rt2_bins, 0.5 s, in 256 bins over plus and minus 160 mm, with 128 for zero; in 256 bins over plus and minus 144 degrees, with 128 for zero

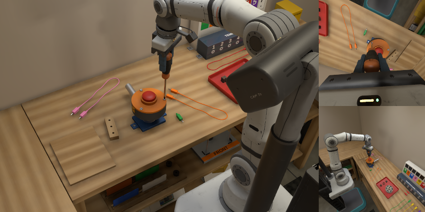R 481 29 1117, 0 0 -100, -46 89 0, 31. Base. Camera -334 593 1920, 59 -39 -71, -53 -84 2

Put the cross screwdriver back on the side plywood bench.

0 144 111 143 128 128 133 189 128 128 128
